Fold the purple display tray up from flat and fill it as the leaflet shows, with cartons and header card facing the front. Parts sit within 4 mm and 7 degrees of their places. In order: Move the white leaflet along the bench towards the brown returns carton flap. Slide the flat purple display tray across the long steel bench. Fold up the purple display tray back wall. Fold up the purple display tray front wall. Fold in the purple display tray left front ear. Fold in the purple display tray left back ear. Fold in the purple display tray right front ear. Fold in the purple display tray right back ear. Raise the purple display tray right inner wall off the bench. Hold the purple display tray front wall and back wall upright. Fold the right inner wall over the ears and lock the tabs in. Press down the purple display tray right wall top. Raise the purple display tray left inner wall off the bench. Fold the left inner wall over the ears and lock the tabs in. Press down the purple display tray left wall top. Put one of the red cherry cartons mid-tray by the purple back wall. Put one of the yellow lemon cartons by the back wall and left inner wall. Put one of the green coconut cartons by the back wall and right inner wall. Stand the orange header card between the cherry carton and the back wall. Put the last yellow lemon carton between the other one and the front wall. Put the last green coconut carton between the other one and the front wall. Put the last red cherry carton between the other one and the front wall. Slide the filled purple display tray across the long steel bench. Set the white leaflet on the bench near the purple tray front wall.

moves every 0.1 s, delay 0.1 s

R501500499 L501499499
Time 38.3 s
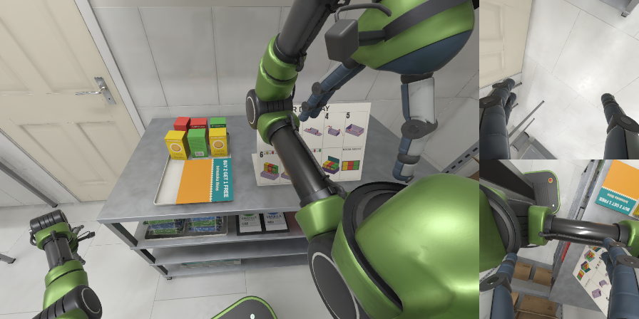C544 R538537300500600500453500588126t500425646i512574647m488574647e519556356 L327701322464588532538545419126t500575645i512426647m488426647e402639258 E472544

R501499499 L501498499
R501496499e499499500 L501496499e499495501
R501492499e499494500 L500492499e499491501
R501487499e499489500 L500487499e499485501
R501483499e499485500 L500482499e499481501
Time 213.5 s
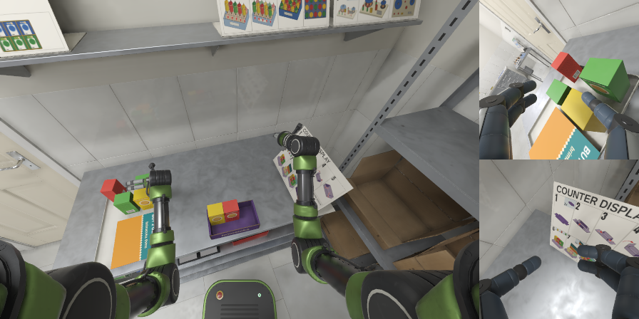C551 R559651396531576558580512442048t500467630i512532631m488533631e556653279 L379681357410544504537569562069t500544645i512457647m488458647e442659259 E500550

L467514491521455481500
L466514491521455482500
L466513491521454482500
L466513491521454483500
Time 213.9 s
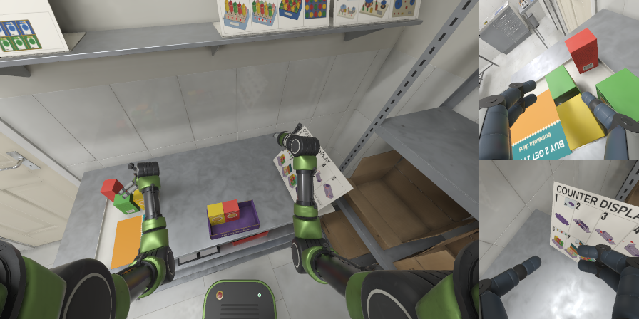C551 R559651396531576558580512442048t500467630i512532631m488533631e556653279 L369686354427564476511546588069t500544645i512457647m488458647e437656269 E500550

L468513491521455484500
L472511491518460487500
L477509492515467490500
L485505494510478493500
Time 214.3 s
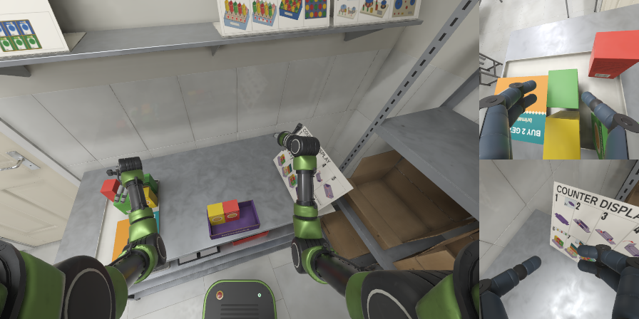C551 R559650396531576558580512442048t500467630i512532631m488533631e556653279 L359691351455581462473528592069t500544645i512457647m488458647e429652278 E500550

L492503496506488496500
hold
L500499499501498500500
hold
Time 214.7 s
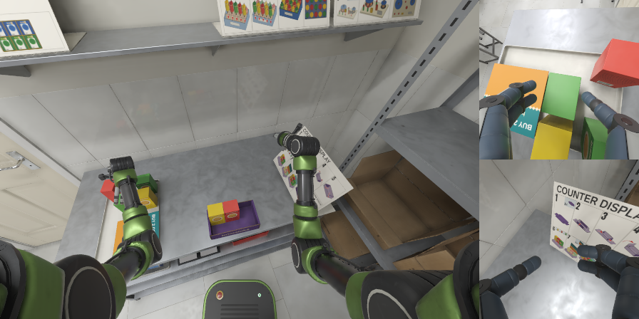C551 R559650396531576558580512442048t500467630i512532631m488533631e556654279 L357693350464585462461523589069t500544645i512457647m488458647e425650280 E500550

hold
hold
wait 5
L501514499t500501500i500499500m500498500
L501528499500501500500
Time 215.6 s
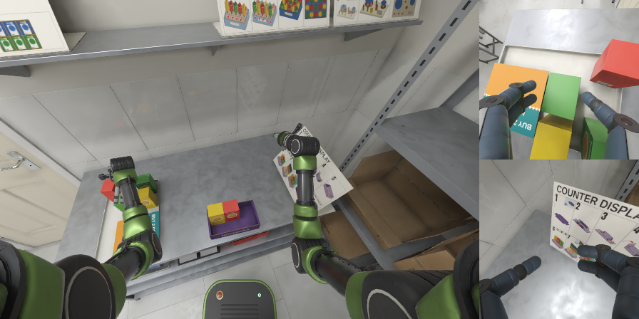C551 R559650396531576558580512442048t500467630i512532631m488533631e556654279 L356692350464585462460523589069t500544645i512457647m488458647e425650280 E500550

L501535498
L501531499t500501500
L501520499
L501511499
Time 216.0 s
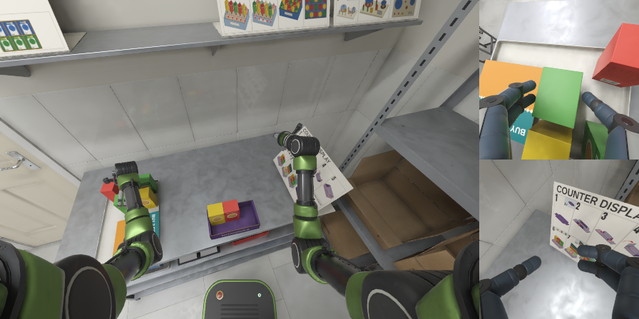C551 R559650396531576558580512442048t500467630i512532631m488533631e556653279 L357701350464585462461523589071t500544645i512457647m488457647e425650279 E500550

L501505499
hold
hold
hold
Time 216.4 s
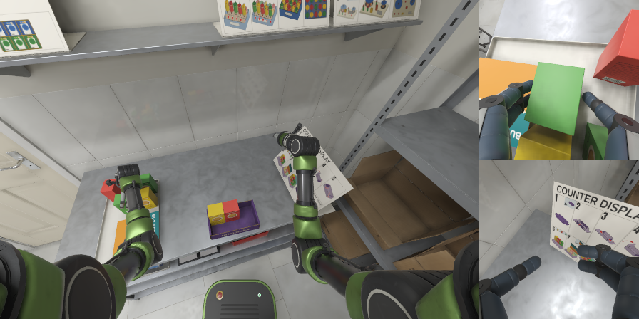C551 R559650396531576558580512442048t500467630i512532631m488533631e556654279 L357705350464585462461523589071t500545645i512457647m488456647e425651279 E500550

Lt500496500i500504500m500504500
Lt500495500i500505500m500505500
Lt500495500
Lt500495500i500505500m500505500
Lt500495500i500505500m500505500
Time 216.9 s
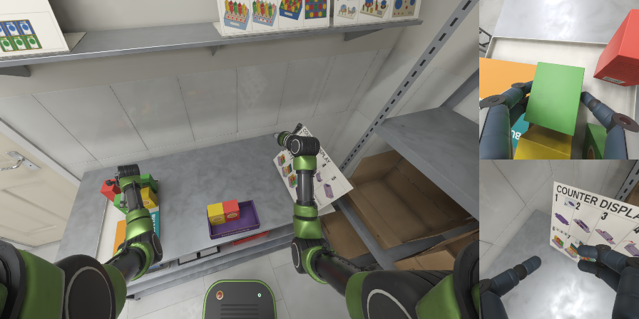C551 R559650396531576558580512442048t500467630i512532631m488533631e556654279 L357705350464585462461523589062t500540645i512461647m488461647e426651279 E500550

Lt500495500i500505500m500505500
Lt500499500i500501500m500501500
Lt500494499i500505499m500504499
Lt500488497i500509498m500509498
Lt500484497i500513498m500512498
R503499498 L501496499i500512498
R513495494501502500500 L501483499t500484497i500513498m500513498
R526491489503505500500 L501466499501500500500
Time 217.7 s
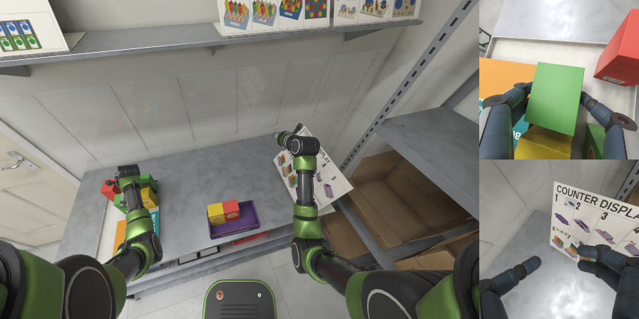C551 R559650396531576558580512442048t500467630i512532631m488533631e556653279 L357705350464585462461523589054t500536645i512465647m488465646e426651279 E500550

R541486482505508500500 L500446499504503502500
R554482478506510500500 L501431498507506504500
R561479475506512500500 L502422498510509506500
R565478474506513499500 L504419497512512508500
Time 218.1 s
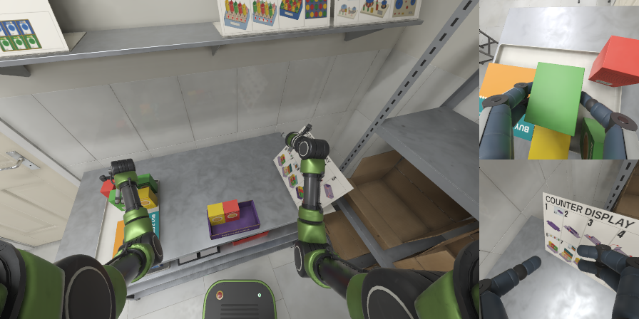C551 R569647392535573558576514437048t500467630i512532631m488533631e559655275 L357692350462586466463519591054t500536645i512465647m488465646e426651277 E500550

R566478473506514499500 L511420497512516508500
R566478474506514498500 L521425496510519509500
R566477474506514498500 L540442494506524508500
R566478474506514498500 L558461492502527506500
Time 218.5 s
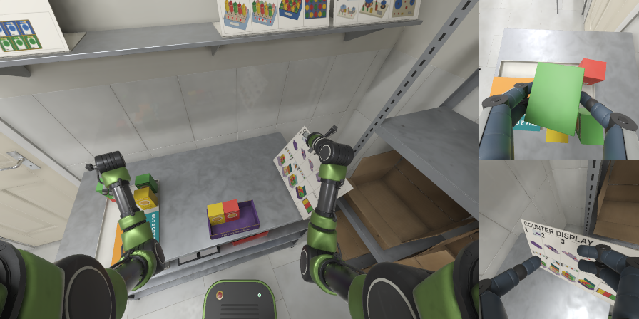C551 R590640385543569558567518428048t500467630i512532631m488533631e563656272 L359667350451586484477505597054t500536645i512465647m488465646e429654273 E500550

R566478473505514498500 L572479490499530505500
R566477473505515498500 L579490490497531504500
R566477473504515498500 L582496490495532504500
R565477474504515498500 L582499490494533503500
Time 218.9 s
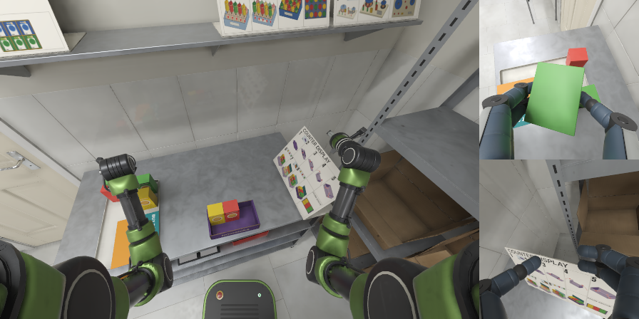C551 R611633377553565554556522420048t500467630i512532631m488533631e567656270 L378657348443582502507502600054t500536645i512465647m488465646e437658263 E500550

R564478474504514498500 L581500490494534503500
R560479476504513497500 L581501490494535503500
R552482479503511498500 L580501489494536504500
R541485483502509498500 L581501489495537504500
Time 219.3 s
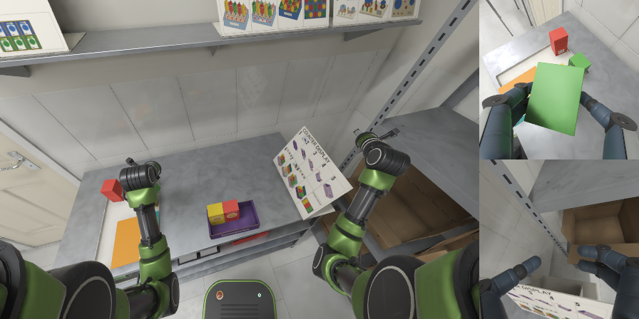C551 R631626369562562548543525413048t500467630i512532631m488533631e573655272 L404656346443580518542510590054t500536645i512465647m488465646e443660252 E500550

R526490488 L580501489495538504500
L580501490496538504500
L579501490496539505500
R500498499 L579501490496539505500
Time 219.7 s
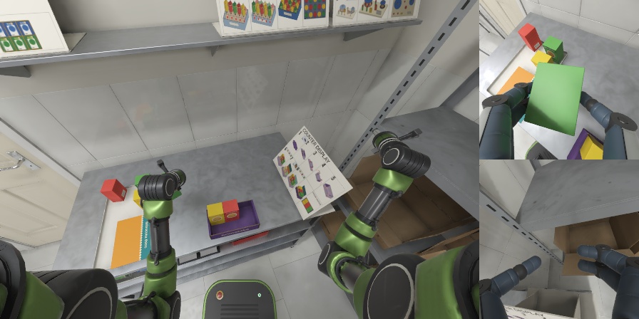C551 R642623365566560545537526411048t500467630i512532631m488533631e576653273 L429656344450578536574517565054t500536645i512465647m488465646e445661243 E500550

L579501490497540505500
L580501489498539504500
L580501489498539504500
L580501489499539504500
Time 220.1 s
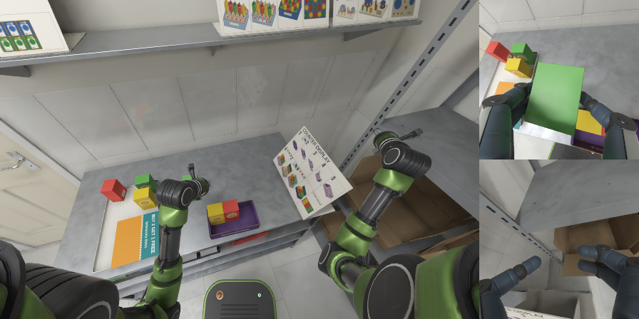C551 R642622365567560544537526411048t500467630i512532631m488533631e577653273 L455656342464577552593524529054t500536645i512465647m488465646e445661239 E500550

L579501490499539504500
L579503490499539503500
L579504491499538503500
L579505491499538503500
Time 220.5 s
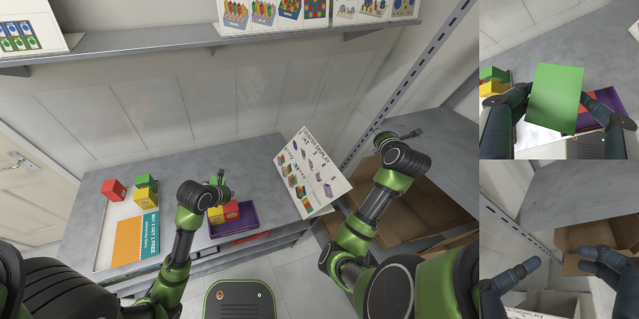C551 R642622365567560544537526411048t500467630i512532631m488533631e576653273 L480656339484576563595529488054t500536645i512465647m488465646e445661242 E500550

L579506491499537503500
L579506491499537503500
L579506491498536502500
L579506492498535502500
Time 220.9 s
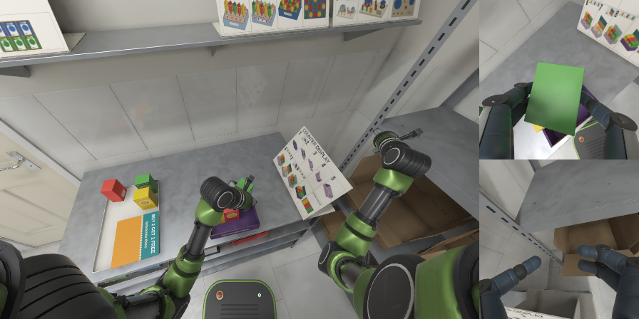C551 R642622365567560544537526411048t500467630i512532631m488533631e576653273 L506658337507576564581533452054t500536645i512465647m488465646e450660250 E500550

L579507492497534502500
L579507492497534502500
L579507492496534502500
L579506492495533502500
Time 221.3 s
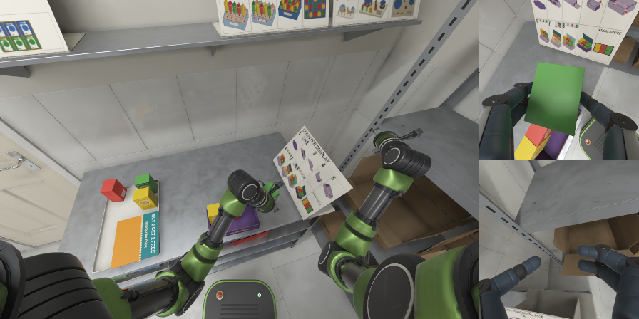C551 R642622365567560544537526411048t500467630i512532631m488533631e576653273 L531660334528578556557533425054t500536645i512465647m488465646e460658260 E500550

L578506492493532502500
L575506492492530502500
L565505493491526502500
L552503494492520502500
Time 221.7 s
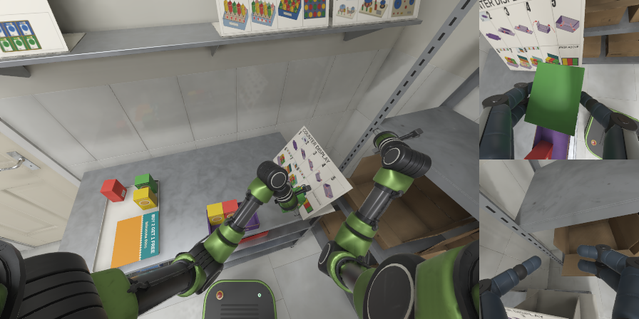C551 R642622365567560544537526411048t500467630i512532631m488533631e576653273 L556663332542582538526529408054t500536645i512465647m488465646e474651272 E500550

L532501496494513502500
L516500497
hold
hold
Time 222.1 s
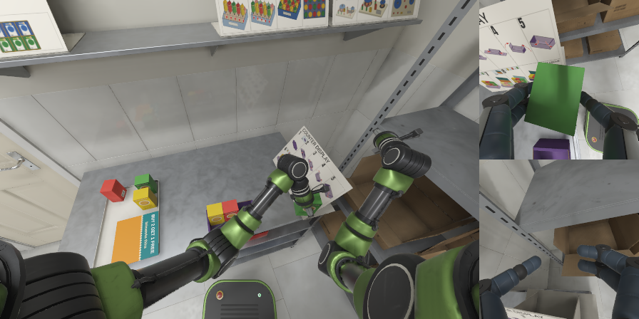C551 R642623365567560544537526411048t500467630i512532631m488533631e576653273 L569664330546585524508523403054t500536645i512465647m488465646e483644278 E500550

hold
hold
hold
hold
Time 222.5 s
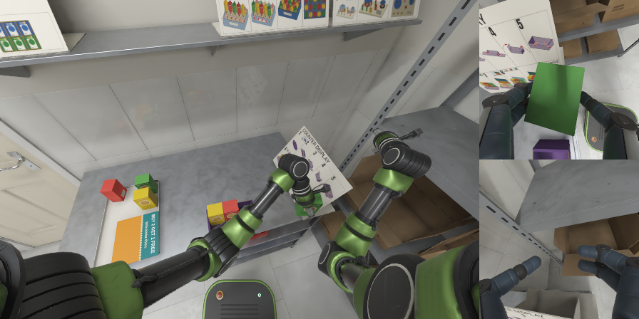C551 R642622365567560544537526411048t500467630i512532631m488533631e576653273 L570664330546585523508522403054t500536645i512465647m488465646e484644279 E500550

R498498498 L498499500
hold
hold
L498499499
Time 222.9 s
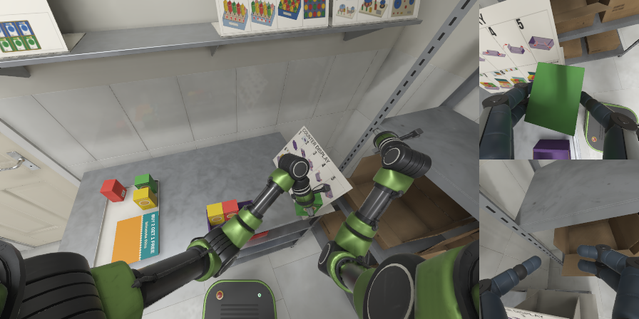C551 R642622365567560544537526411048t500467630i512532631m488533631e576653273 L570664330546585523508522403054t500536645i512465647m488465646e484644279 E500550

hold
hold
B500504505
B500514518
B500529536
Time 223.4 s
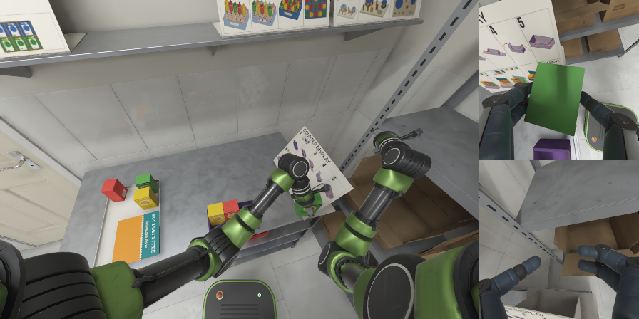C551 R641623365566560544537526411048t500467630i512532631m488533631e575653273 L569664331546586523508522403054t500536645i512465647m488465646e484644279 E500550

B499542552
B499550562
B499552565
B499548560
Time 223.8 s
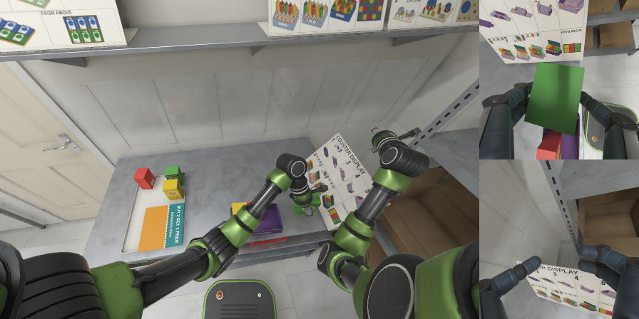C551 R640622365566560545537525411048t500467630i512532631m488533631e579653270 L568664331546586523508522403054t500536645i512465647m488465646e487644278 E500550

B499538548
B499523530
hold
hold
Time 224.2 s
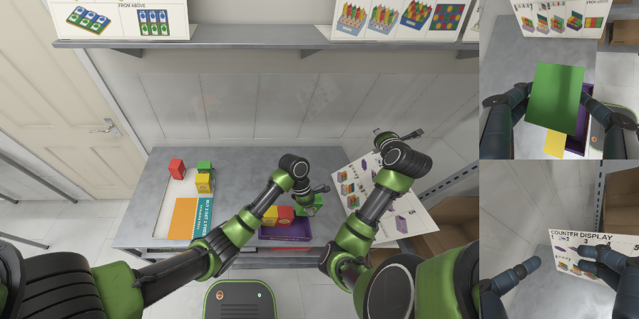C551 R643621364567559544537525410048t500467630i512532631m488533631e580653272 L572664330547585523508522403054t500536645i512465647m488465646e488644279 E500550

hold
hold
hold
hold
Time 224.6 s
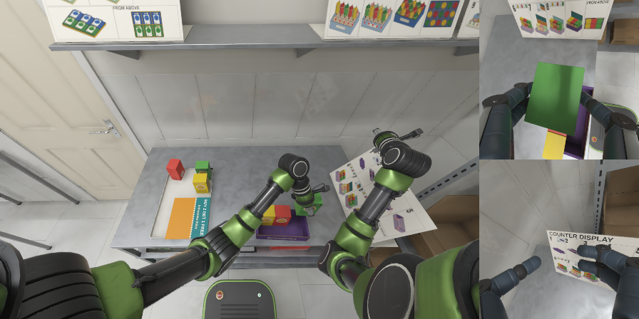C551 R641623365566560544536526410048t500467630i512532631m488533631e574653273 L569664331546586523508522403054t500536645i512465647m488465646e482644279 E500550

hold
R500499498
hold
hold
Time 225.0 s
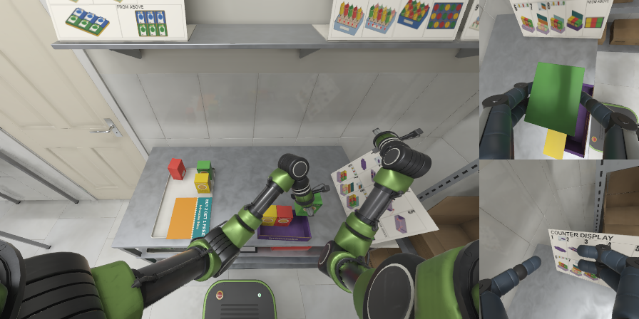C551 R642622365567560544537526411048t500467630i512532631m488533631e577653273 L570664330546585523508522403054t500536645i512465647m488465646e485644279 E500550

hold
hold
hold
L498504499502500498500
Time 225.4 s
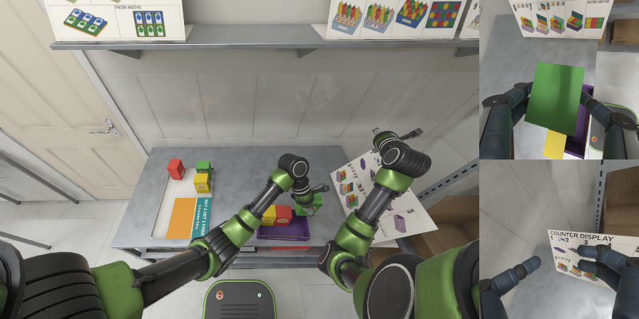C551 R641622365567560544537526411048t500467630i512532631m488533631e576653273 L570664331546585523508522403054t500536645i512465647m488465646e484644279 E500550

L499512499504500496500
L499530499503500497500
L498545499501500499500
L497550499498500501500
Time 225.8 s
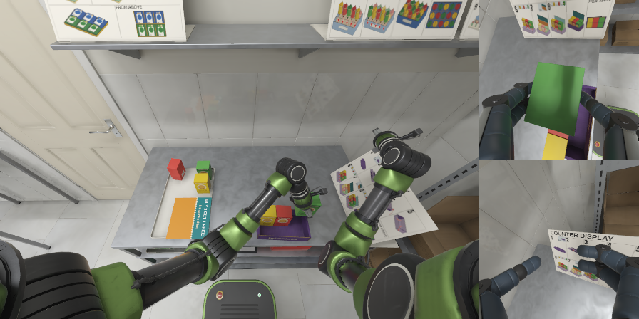C551 R642622365567560544537526411048t500467630i512532631m488533631e576653273 L570669331549584526509525403054t500536645i512465647m488465646e482646277 E500550

L497544499498499502500
L497529499
L498516498
hold
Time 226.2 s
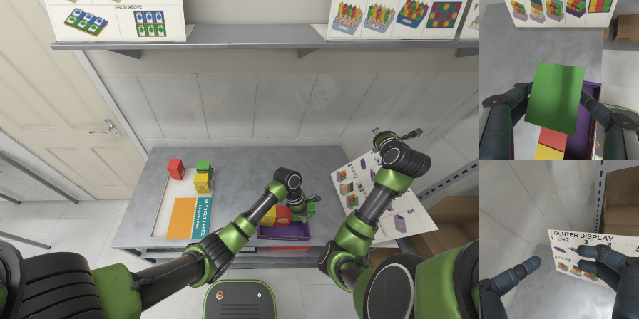C551 R642622365567560544537526411048t500467630i512532631m488533631e576653273 L569683331547585524509523403054t500536645i512465647m488465646e480647275 E500550

hold
hold
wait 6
L499505498500501500500
L499513498
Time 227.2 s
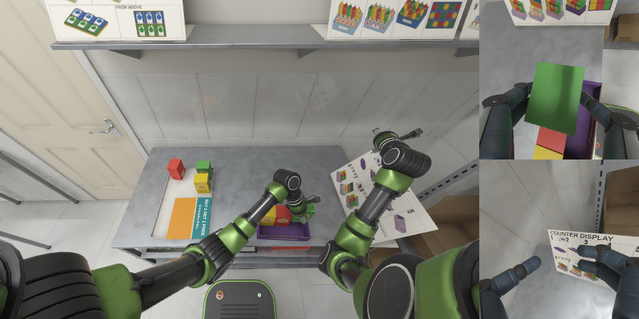C551 R642622365567560544537526411048t500467630i512532631m488533631e576653273 L569684331547585524509523403054t500536645i512465647m488465646e480647275 E500550

L498520499500501499500
L498524499500501499500
L498532499
L499539499
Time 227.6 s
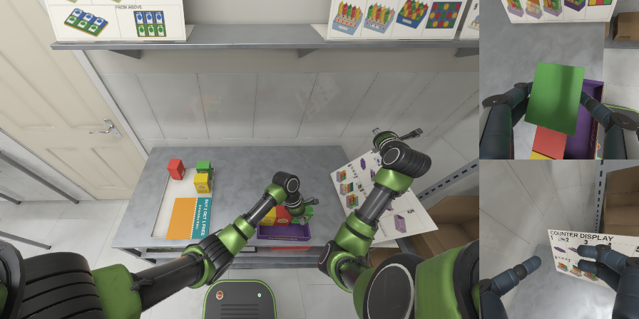C551 R642622365567560544537526411048t500467630i512532631m488533631e576653273 L569689331547585524508523403054t500536645i512465647m488465646e479648275 E500550

L500540502
L501533505
L501522505
L500513503
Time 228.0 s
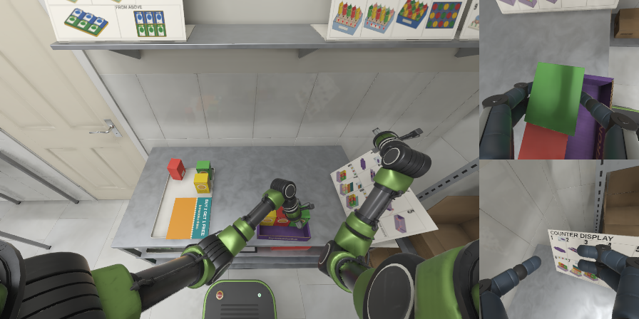C551 R642622365567560544537526411048t500467630i512532631m488533631e576653273 L570702331548585523507523403054t500536645i512465647m488465646e479648275 E500550

L499506500
hold
hold
hold
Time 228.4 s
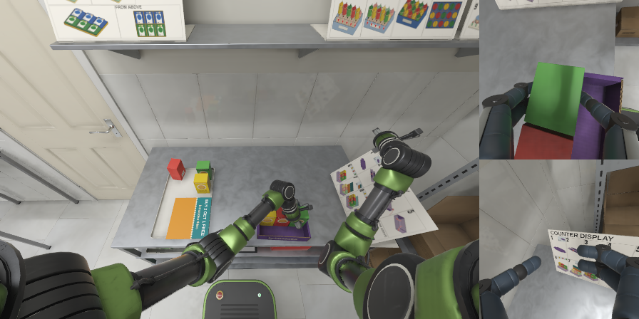C551 R642622365567560544537526411048t500467630i512532631m488533631e576653273 L570705332548585523507523403054t500536645i512465647m488465646e480647276 E500550

Lt500492499i500507499m500506499
Lt500501500i500501500m500501500
Lt500501500i500498500m500498500
Lt500502500i500497500m500497500
Lt500503500i500496500m500496500
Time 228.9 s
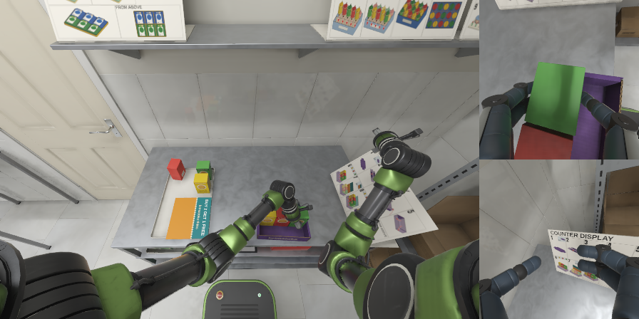C551 R642622365567560544537526411048t500467630i512532631m488533631e576653273 L570705332548585524507523403057t500538645i512464647m488464647e480647276 E500550

Lt500507500i500493500m500493500
hold
Li500496500m500496500
hold
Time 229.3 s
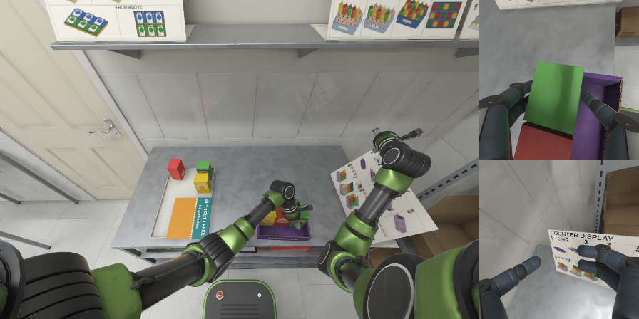C551 R642622365567560544537526411048t500467630i512532631m488533631e576653273 L570705332548585523507523403069t500544645i512457647m488458647e480647276 E500550

hold
L499487499
L499465499
L499445499
L499435499
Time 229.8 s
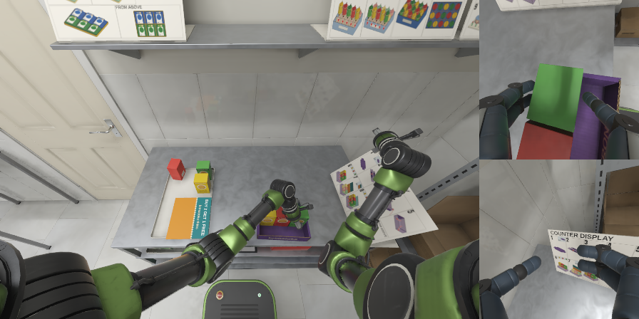C551 R642622365567560544537526411048t500467630i512532631m488533631e576653273 L570702332548585523507523403072t500545645i512456647m488456647e480647276 E500550

L499445499
L499464499
hold
hold
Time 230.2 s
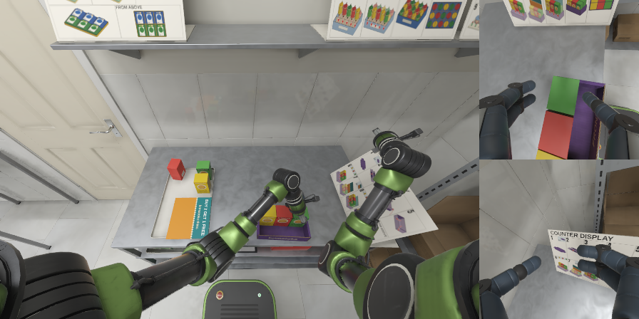C551 R642622365567560544537526411048t500467630i512532631m488533631e576653273 L570684332548585524508523403072t500545645i512456647m488456647e481647277 E500550

hold
hold
hold
Rt500494505i500505505m500504505
Rt500481514i500518514m500517514
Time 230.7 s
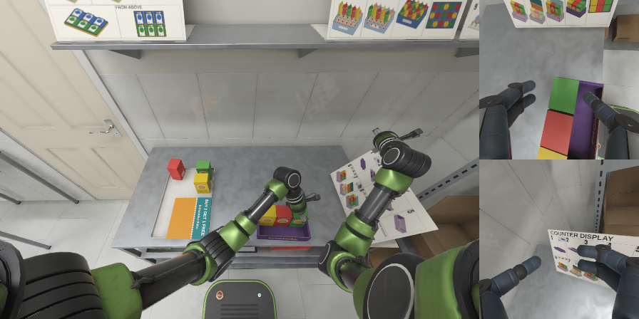C551 R642622365567560544537526411048t500467630i512532631m488533631e576653273 L570683332548585524508523403072t500545645i512456647m488456647e481647277 E500550

Rt500467516i500532516m500532516
Rt500468511i500534510m500535510
Rt500480504m500523503
Rt500489499i500511499m500510499
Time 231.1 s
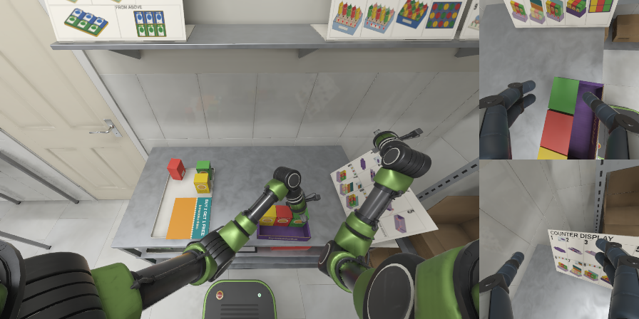C551 R642622365567560544537526411119t500432647i512568647m488569647e576653273 L570683332548585524507523403072t500545645i512456647m488456647e481647277 E500550

hold
hold
R480502496497496496500t500503499i500496500m500496500 L479497500503497498500
R460506493494492493500t500512500i500488500m500488500 L458495501505494495500
R439510490491487489500i500488500m500488500 L435493502507490493500
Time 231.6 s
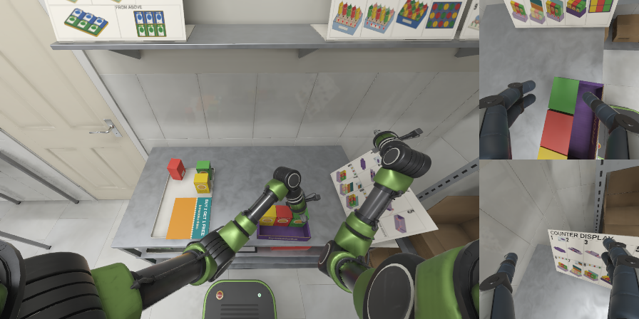C551 R641622365567560544537525411126t500426646i512573647m488573647e575653273 L569683332548584524508523403072t500545645i512456647m488456647e480647276 E500550

R428512487489484487500t500511500i500489500m500489500 L424491503508488493500
R423513486488482486500t500510500i500489500m500489500 L419490503508486494500
R422514487488480486500t500510500i500489500m500489500 L419490503507485495500
R424515487488479487500t500510500i500489500m500489500 L420490503506484496500
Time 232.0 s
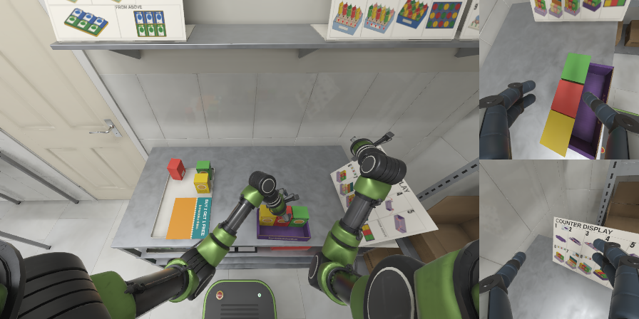C551 R621626362567556549553509416100t500441646i512558647m488557647e566658265 L548681334550579536521530407072t500545645i512456647m488456647e464656265 E500550

R424515487488478487500t500510500i500489500m500489500 L420491504505484497500
R424515487488477486500t500510500i500489500m500489500 L420491504504483498500
R423514487488476486500t500510500i500489500m500489500 L419491504504482499500
R423514487489475485500t500511500i500488500m500488500 L419490503503480499500
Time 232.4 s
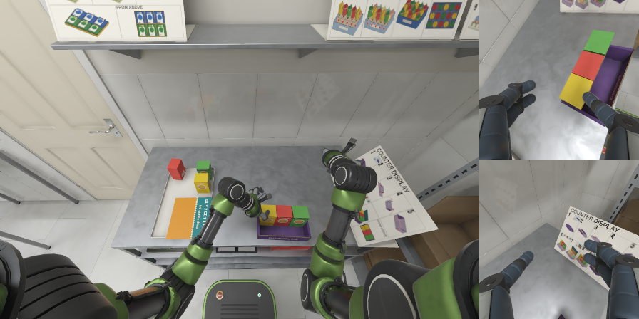C551 R597631358563553557571490431074t500453646i512544647m488544647e559660254 L523678336546574549538534414072t500545645i512456647m488456647e451660252 E500550

R423514487489474485500t500511500i500488500m500488500 L419490504503479499500
R423515486489473485500t500512500i500488500m500489500 L419490504503478500500
R424514487490473485500t500506500i500495500m500494500 L420491504503478500500
R424515487490472485500t500506500i500496500m500496500 L420491504502477501500
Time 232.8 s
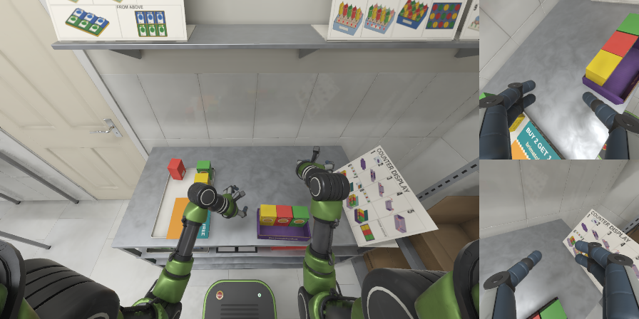C550 R573635355555550567584469455047t500466646i512530647m488530647e556661246 L497674337535572560556535425072t500545645i512456647m488456647e445661240 E500550

R425514487491471484500t500504499i500497499m500497499 L420491504502477500500
R424514487491470484500t500508498i500493499m500494499 L420491505502476501500
R424514487492470484500t500502500i500499500m500499500 L420491505502476501500
R424514487493471484500 L420491505502475501500
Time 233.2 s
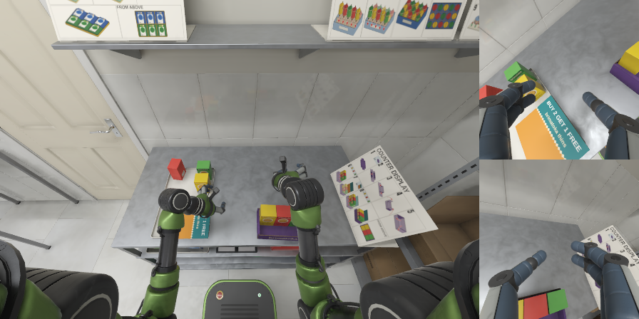C550 R548640351542549577586451485035t500473645i512525646m488525646e556661242 L472671339520570569572537442072t500545645i512456647m488456647e445660232 E500550

R424515487494471484500 L420491504503475501500
R424514487494471484500t500499500 L420491504503476501500
R424514487494471484500 L420491504503476502500
R425514487495472483500 L420490505503477502500
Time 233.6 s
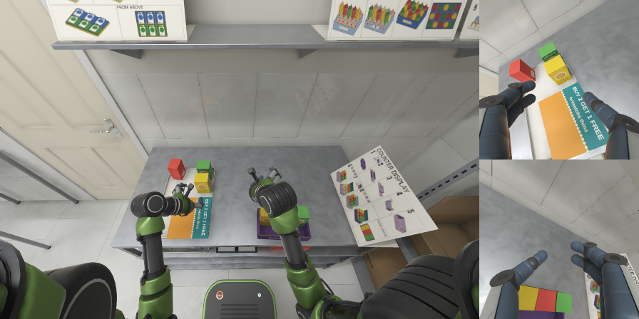C550 R524645347525548584575436515035t500473646i512526647m488525647e556661244 L446669340501568573585538463072t500545645i512456647m488456647e449660230 E500550

R425514487495472483500 L420490505503478502500
R425514487496473483500 L419490505503479502500
R426514487496474484500 L419491505502480502500
R433512489496477486500 L419490505502481502500
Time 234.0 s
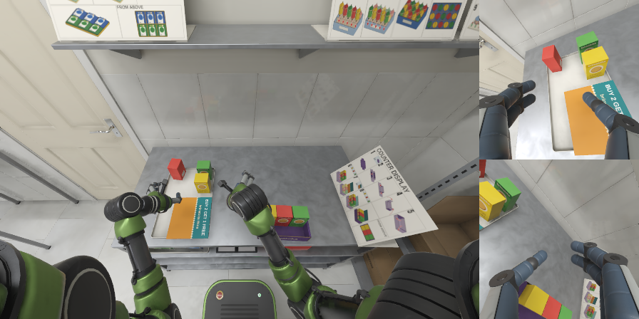C550 R500649343508550586553425538036t500473646i512526647m488525647e550660250 L421666342483566573590540485072t500545645i512456647m488456647e450660235 E500550

R445510490497481488500 L419490505502482502500
R465506493497488492500 L419490505502483502500
L420490505502484502500
R495500498 L420489505501485502500
